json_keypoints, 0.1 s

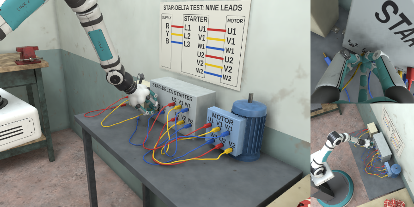R 725 56 69, 66 -19 -73, -47 -85 -21, 5, tips 0 -10 140, 8 -4 138, 5 6 138, -4 12 141, -12 -9 141. Base. Camera -56 -674 493, 69 63 -35, 68 -74 0
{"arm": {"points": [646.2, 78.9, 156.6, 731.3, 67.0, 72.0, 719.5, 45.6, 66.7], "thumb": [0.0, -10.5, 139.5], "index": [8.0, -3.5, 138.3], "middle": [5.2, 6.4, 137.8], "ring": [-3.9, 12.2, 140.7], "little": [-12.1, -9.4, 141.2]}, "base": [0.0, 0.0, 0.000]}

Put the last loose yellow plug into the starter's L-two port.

{"arm": {"points": [658.7, 75.8, 156.9, 742.6, 61.8, 71.7, 733.1, 44.7, 67.5], "thumb": [0.0, 0.8, 131.7], "index": [-8.6, 2.3, 124.4], "middle": [-5.9, -8.3, 124.0], "ring": [5.7, -8.6, 122.9], "little": [9.0, 4.6, 123.1]}, "base": [-0.1, 0.0, 0.000]}
